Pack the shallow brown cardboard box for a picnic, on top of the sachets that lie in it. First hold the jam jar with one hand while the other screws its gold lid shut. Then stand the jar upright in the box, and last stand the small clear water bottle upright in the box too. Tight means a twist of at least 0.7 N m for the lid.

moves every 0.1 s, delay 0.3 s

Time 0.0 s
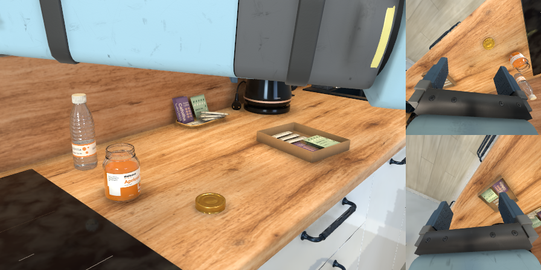C519 R602526450500600500400500497094e697502427 L527526402500600500400500497094e457495332

hold
L497501500
L493502501
L485505502
L476508504
L467511505
L459513506
L453515507
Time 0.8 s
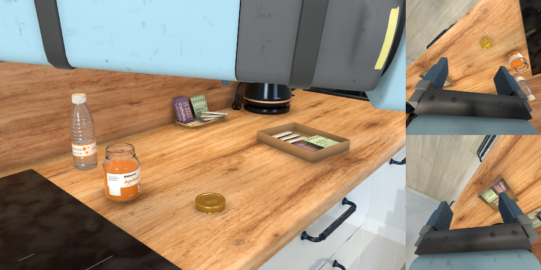C519 R602526450500600500400500497094e697502427 L522528403500600500400500497094e456496330

L451516508
L450516508
L450516508
L452516508
L455516508
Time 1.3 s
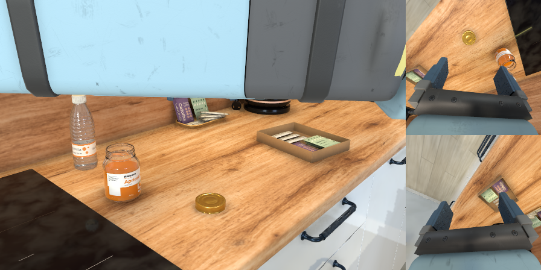C519 R602526450500600500400500497094e697502427 L495536408501600500400501497094e455501316

L461516506
L467517505
L474517505
L480516504
L484514503
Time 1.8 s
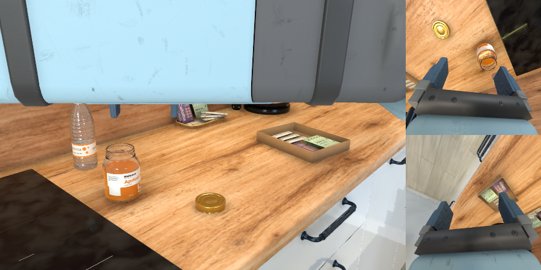C519 R602526450500600500400500497094e697502427 L473544411500600500400500497094e456501313

L488512502
L492509502
L495506501
L497503500
hold
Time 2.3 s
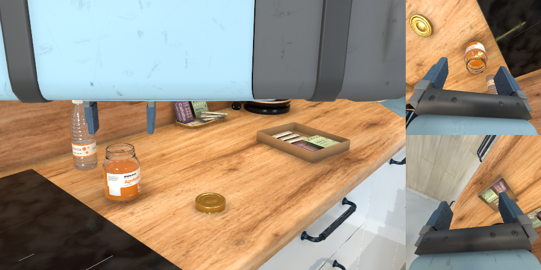C519 R602526450500600500400500497094e697502427 L464552413500600500400500497094e456501313

hold
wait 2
L499502502
L498504505
L498508510
L497511514
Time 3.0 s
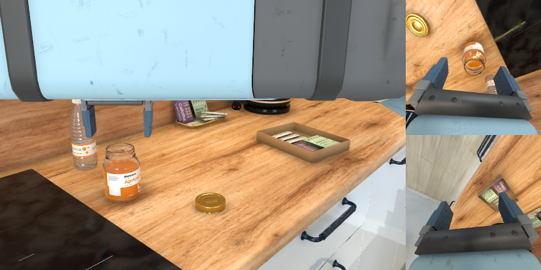C519 R602526450500600500400500497094e697502427 L463553413500600500400500497094e456501313

L496515513
L497519511
L498523506
L499525503
L500523501
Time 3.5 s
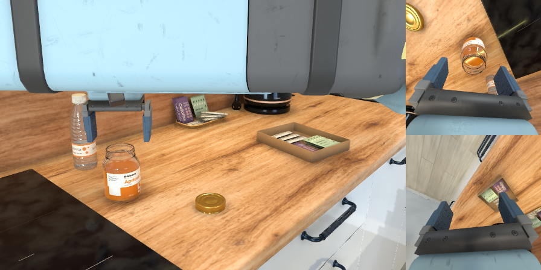C519 R602526450500600500400500497094e697502427 L461559418500600500400500497094e455501319

L500519501
L500515500
L500510500
L500506499
L500504499
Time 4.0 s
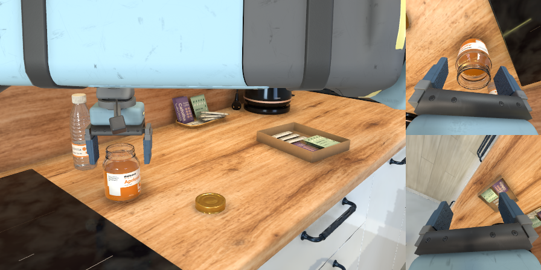C519 R602526450500600500400500497094e697502427 L461571420500600500400500497094e456502323

L500502500
hold
hold
L500500500500500500460
L500500500500500500460
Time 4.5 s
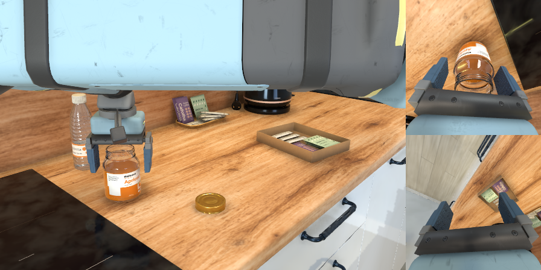C519 R602526450500600500400500497094e697502427 L461574420500600500400500497094e456502324

L500500500500500500460
L500500500500500500460
L500500500500500500490
L500500500500500500490
L500500500500500500490
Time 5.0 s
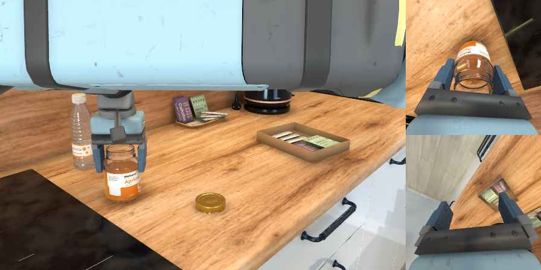C519 R602526450500600500400500497094e697502427 L461574420500600500400500497071e456502324

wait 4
L500496500
L500492500
L501485500
L503479500
L509477500
L517480500
L526487500
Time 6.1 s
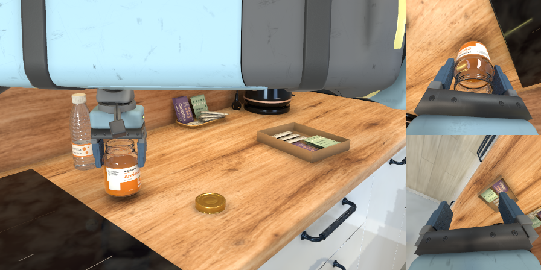C519 R602526451500600500400500497094e697502427 L461571420500600500400500497071e456502323

L534492500
L541496500
L546498500
L547499500
L546499500
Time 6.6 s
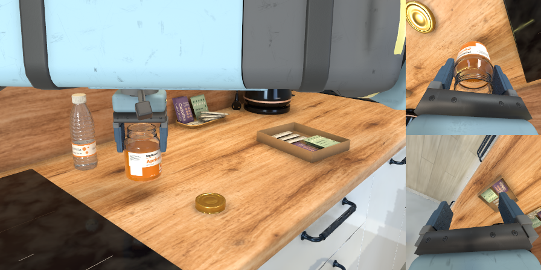C519 R602526450500600500400500497094e697502427 L476563420500600500400500497071e456502323

L546499500
L547499500
L547498500e503498524
L547498500e504498526
L547499500e506499529
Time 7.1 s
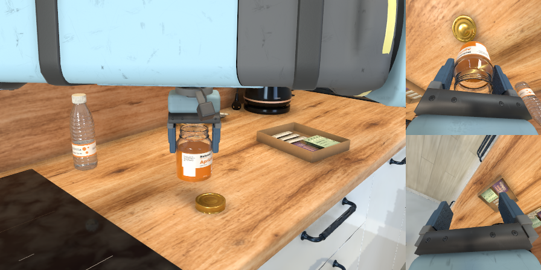C519 R602526450500600500400500497094e697502427 L500564420500600500400500497071e456502330

L546500499
L543500499
L540501499
L532504500
L523509500
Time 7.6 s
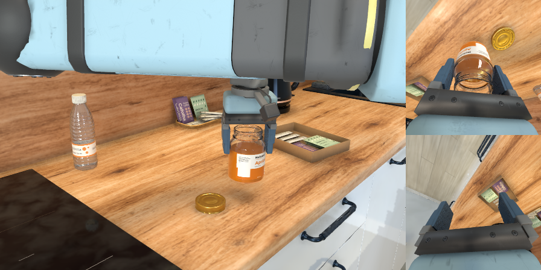C519 R602526451500600500400500497094e697502427 L525564420500600500400500497071e459502344

L514513500
L507515500
L502514500
L500513499e502501503
L500508499
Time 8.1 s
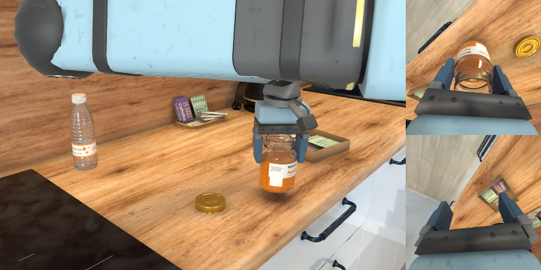C519 R602526451500600500400500497094e697502427 L539569420500600500400500497071e463505356

L500504500
L500501500
hold
hold
L500502500500500500523
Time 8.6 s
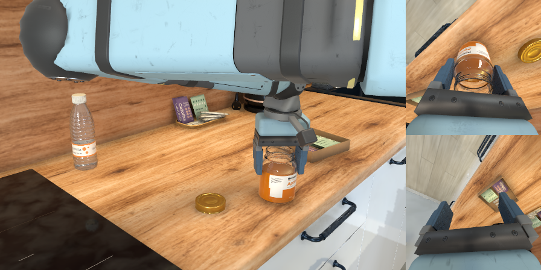C519 R602526450500600500400500497094e697502427 L539574420500600500400500497071e464506357

hold
hold
hold
R499501499499501500500 L500497500
R498502497497503501500e500499500 L500490500
R495505493495506502500e501495501 L499480500
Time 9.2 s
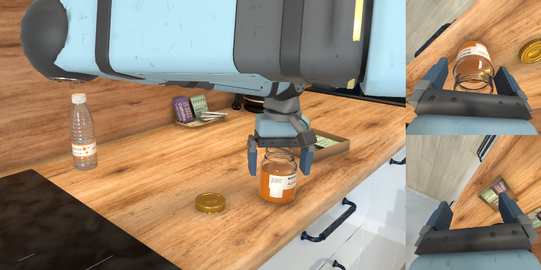C519 R602526450500600500400500497094e697502427 L539575420500600500400500497094e464506357

R492507489491510503500e498500500 L499468500e498490496
R488511484487514504500 L496464497500497501488
R484514480483518506500 L489468494499493501500
R481517478481521507500 L480477491499488500500
R480517477480522507500 L472487487500484500500
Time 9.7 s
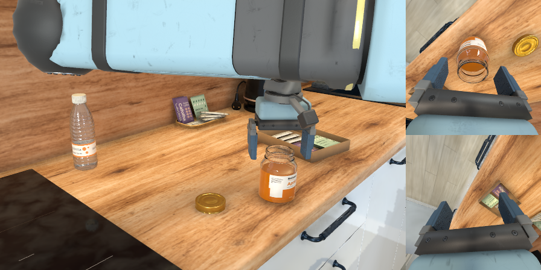C519 R599529447496599489400497509094e696502427 L539564419500600501400500496094e463504356

R479517476479523507500 L467498484500480500500
R478516476480523509500 L466506483500477500500
R479516477482522511500 L469514485500477500500
R479516478483522513500 L473522487500477500500
R478516479485523516500 L478527489500477500500
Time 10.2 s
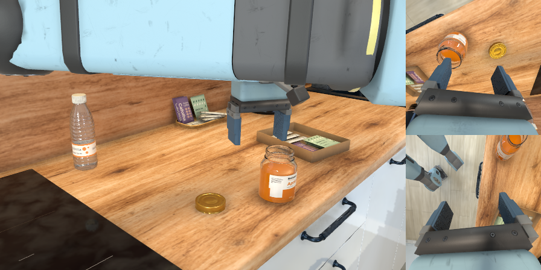C519 R588538434472588461414495551094e694518425 L525556413500600500406500467082e458501341

R478516481487523518500 L482532491500478500500
R479516481488523519500 L486531493500481500500
R479515482489523519500 L489526495500484500500
R479516483490523519500 L492519496500488501500
R480517486491522519500e504548468 L495512497500493501500
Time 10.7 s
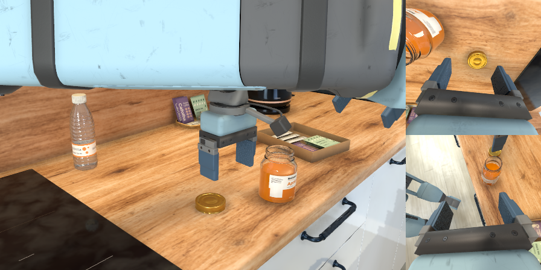C519 R576547423432561459445495583094e700542418 L512570407500600500428500431082e456503327

R481520491493520518500 L498506499500497500500
R481522495495519517500 L499503500
R482524498497517516500 L500501500
R483524501499516515500 L500500500500500500500
R485523503500514513500
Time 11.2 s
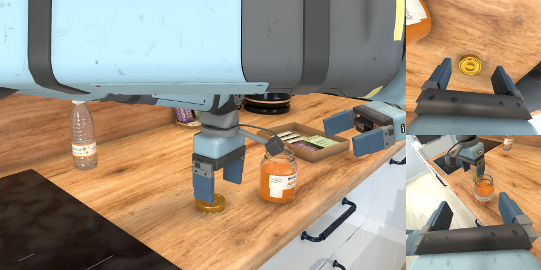C519 R565557416405527486485498599094e703567403 L509578405500600500440500420082e456503325

R488520504500511510500
R492514503500508507500
R495509502500506504500
R497505501501503502500
hold
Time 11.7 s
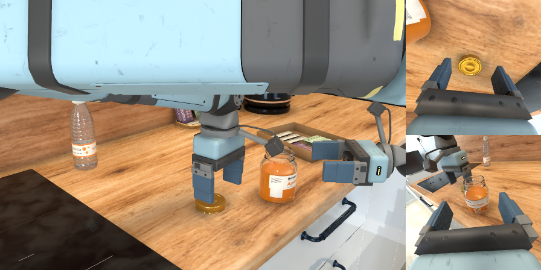C519 R557568417401503510510500599094e697584385 L509578405500600500440500420082e456504325

hold
hold
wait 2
R495502501 L499502501
R488504502 L497504503
R478506503 L494507506
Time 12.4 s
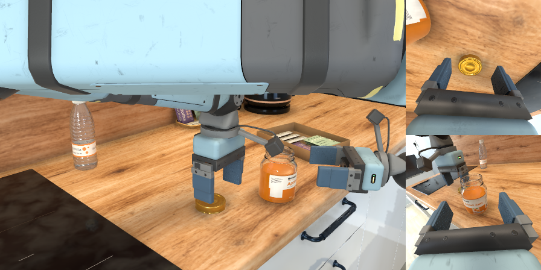C519 R556570417401500514514500599094e696587381 L509578405500600500440500420082e456504325

R472508504 L492510509
R470508504 L493512508
R473507504 L494512506
R478505503 L497512503
R483503503e487481517 L499512501
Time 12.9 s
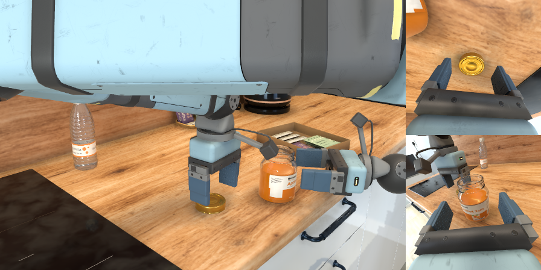C519 R547572418401500514514500599094e689583385 L507581408500600500440500420082e456504327

R489501502e491484514 L500509500
R494501502e495489509 L500506500
Re498495504
hold
R500500500
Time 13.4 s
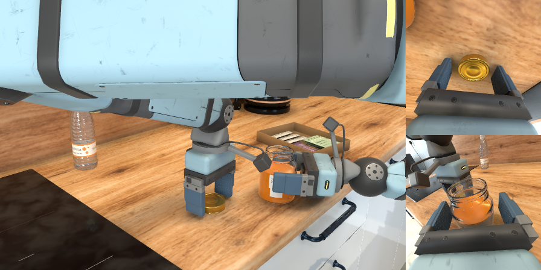C519 R536575420401500514514500599094e680573394 L505588409500600500440500420082e456505330

R500500500500500500460 L500500500500500500460
R500500500500500500460 L500500500500500500460
R500500500500500500460 L500500500500500500460
L500500500500500500460
L500500500500500500490
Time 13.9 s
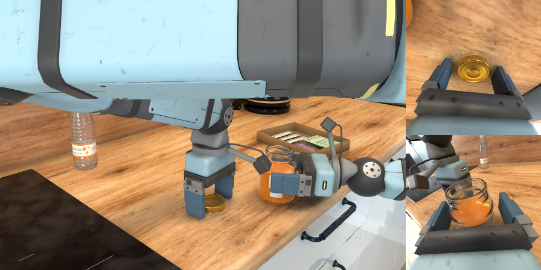C519 R535575420401500514514500599094e679572395 L505588409500600500440500420082e456505330

L500500500500500500490
L500500500500500500490
R500500500500500500460
R500500500500500500490
R500500500500500500490
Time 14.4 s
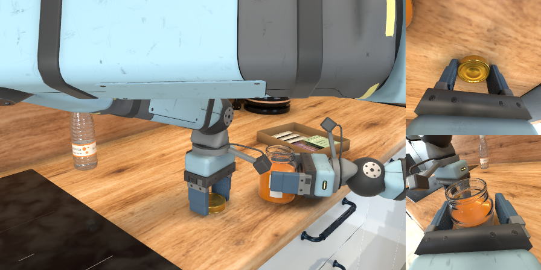C519 R535575420401500514514500599071e679572395 L505588409500600500440500420060e456505330

R500500500499500500490
hold
R500500500
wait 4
Re501490509 L500497500
L500494500
R500500500500500500500 L500489500500499500500
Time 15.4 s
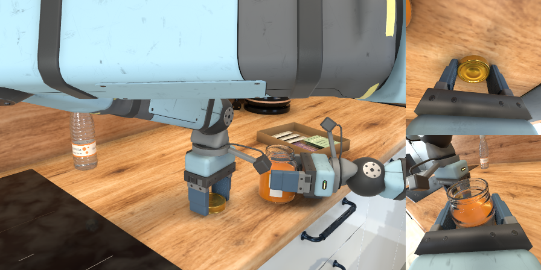C519 R535575420401500514514500599069e679572395 L505588409500600500440500420060e456505330

L501483500500498500500
L502474501500495500500
L504466502500491500500
L507459502500486500500
L509456503500483500500
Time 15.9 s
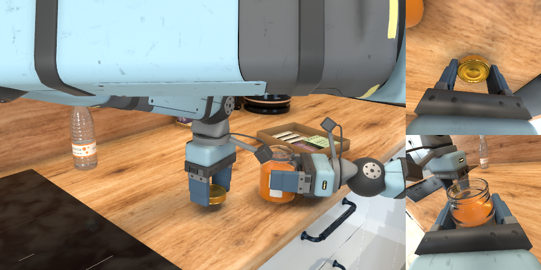C519 R535575420401500514514500599069e680569398 L505582409500600500442500418060e456505328

L514461504500483500500
L520469506499484500500
L526480509499485500500
L532489511500486500500
L537497512500486500500e506499535
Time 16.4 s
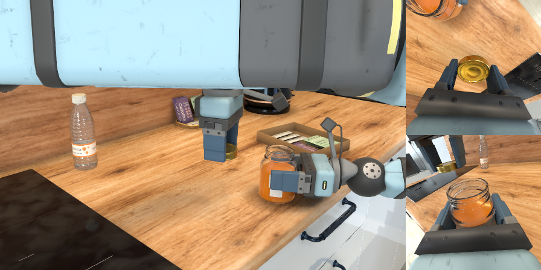C519 R535575420401500514514500599069e680569398 L512559411500600500470500405060e456502329

L539501512500487500500
L536502512500489500500
L531502510500491499500
L522502507501493499500
L513501504501496500500
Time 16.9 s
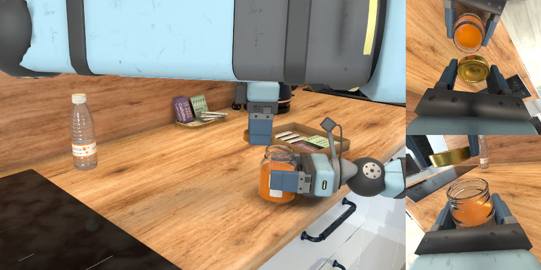C519 R535575420401500514514500599069e680569398 L530556417499600500493500400060e459502344

hold
hold
L500500500
hold
hold
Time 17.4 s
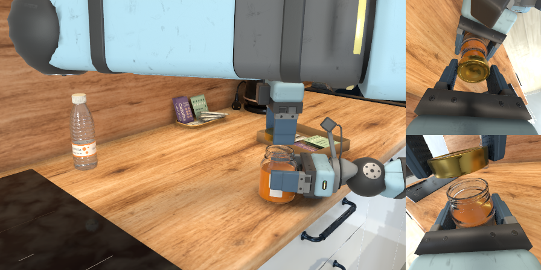C519 R535575420401500514514500599069e680569398 L538557420500600500502500400060e462503355

hold
L500503500
L501505500
L501508500
L501511500
L501511500
L501509500
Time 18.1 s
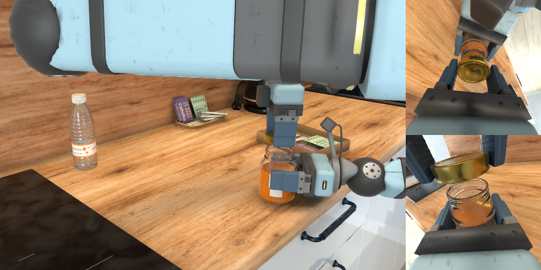C519 R535575420401500514514500599069e680569398 L539558420500600501502501400060e463504355

L500507501
L500505500
L500502500
hold
hold
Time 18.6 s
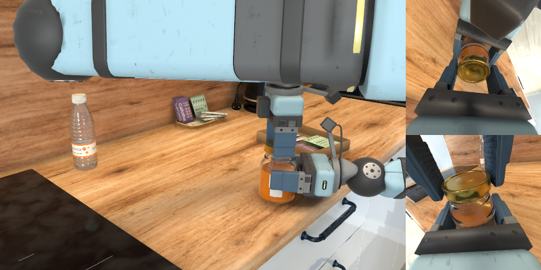C519 R535575420401500514514500599069e680569398 L539563420500600500502500400060e463506356

L500501500
L500502500
L500503500
L500504500500501500500
L500503500500511500500
L500503500500524500500e500497501
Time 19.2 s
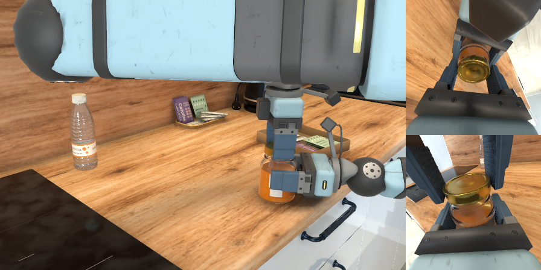C519 R535575420401500514514500599069e680569398 L539564420500600500502500400060e463506356

L500503500500538500500
L500503500500549500500
L500503500500553500500
L499503500499554500500e500497501
L499503500499554500500
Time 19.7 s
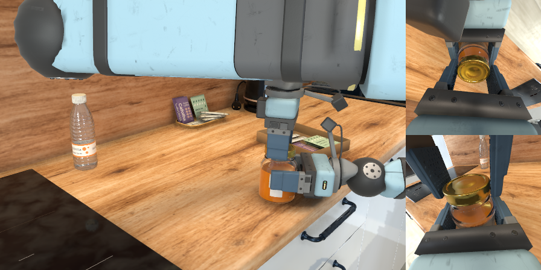C519 R535575420401500514514500599069e680569398 L539564420500600500459500409060e463505356

L499503499500555500500
L499502499500555500500
L499502499499555500500e500498501
L499502499499554500500
L499502499500554500500
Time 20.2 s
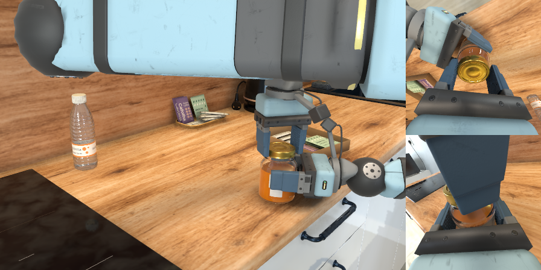C519 R535575420401500514514499599069e679569398 L539565420500600501400500498060e463505356

L498502499500555501500e500498500
L498502499499555501500
L498502500499554501500
L498502499500554501500
L498502500500555500500e500497500
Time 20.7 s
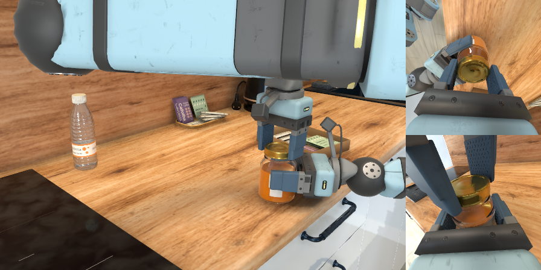C519 R535575420401500514514500599069e679569398 L539565420500600501438500578060e463504356

L498501500500555501500
L498501500500555501500
L498501500500554501500
L499501500500554500500e500497501
L499501501500554500500
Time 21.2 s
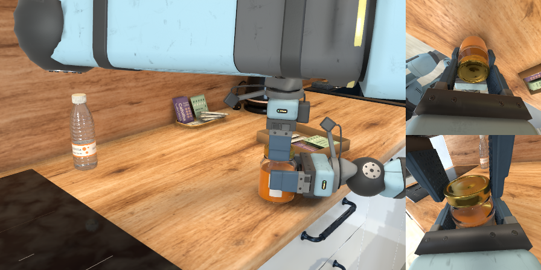C519 R535575420401500514514500599069e679569398 L539565420500600500535500594060e463503356

L499501501500555501500
L499501501500552500500
L499500500500544500500e500497500
L500500499500534500500
L500500499500522500500
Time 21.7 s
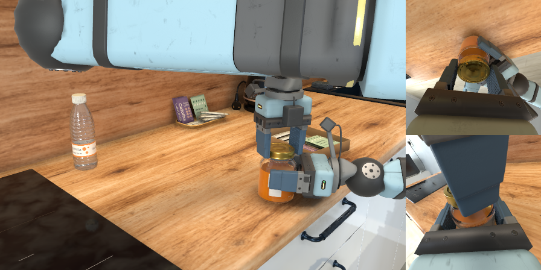C519 R535575421401500515515500599069e679570397 L539565420500600500598500521060e463503356

hold
hold
L501500501
L501500501500505500500
L501500501500515500500
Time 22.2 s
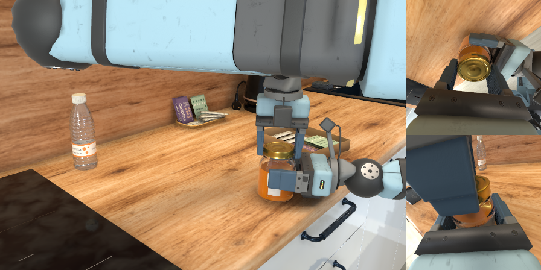C519 R535575421401499516516500599069e679570397 L539565420500600500599500483060e463502356

L501500501500525500500
L501500502500520500500
hold
hold
R502500493500496498524
hold
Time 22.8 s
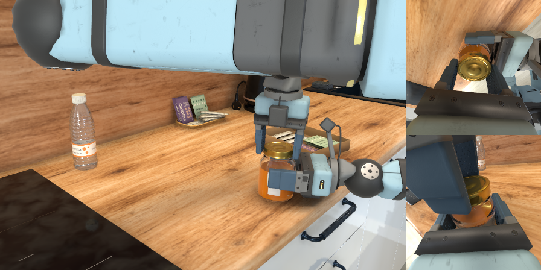C519 R535575422402499518518500598069e678570397 L538565420499600500593501464059e463502356

hold
hold
R501496495
R504496495500499501500e503516486 L501495500
R511497497e506533469 L501489500
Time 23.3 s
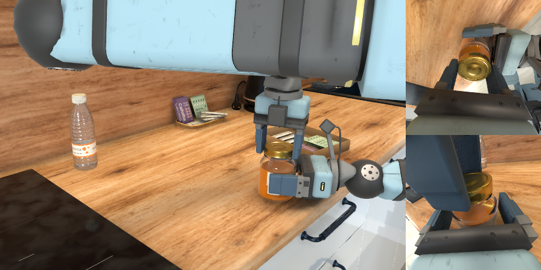C519 R535576421401500515515500599093e679570397 L539565420500600500591500460059e463502356

R521498497500500500500e514534467 L501478501
R529495496e521526475 L501470503500499500500
R533492496e525520481 L503470510500497500500
R532489496e525516484 L505475518500494500500
R530485496500500500500e523513486 L509483529500490500500
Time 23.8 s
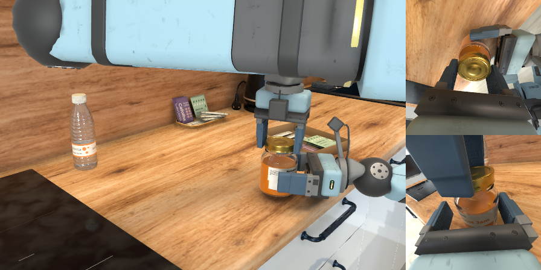C519 R540574419401500514514500599093e682580387 L539561420500600500591500460059e463501356

R528482496e520510488 L511489538500487500500e516493532
R526479496e517508491 L514495545501484500500e520494537
R523478497e514505493 L515498550501482501500e524496540
R519481497e511504495 L515499552501482500500e526498540
R514485498e509502497 L515499553501482500500e528499538
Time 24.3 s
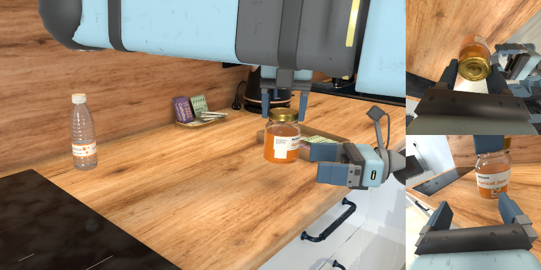C519 R557567417401500514514500599093e695589378 L542549432500600499596500473059e468497366

R509490499e506501499 L515500552501482500500e530500537
R506494498 L516500552501482500500e532500535
R503498499e502500500 L516500552500482500500e535501535
L515499552500482500500e537501533
R500499500 L515500551501482501500e539501531
